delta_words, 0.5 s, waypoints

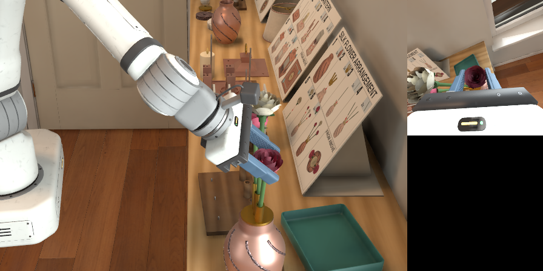R 105 532 832, 70 70 17, -11 33 -94, 45. Base. Camera 1613, 0 50 87, 100 0 0

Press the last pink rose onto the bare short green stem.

R down 13 away 4 tipaway 0 close 13 B500500500
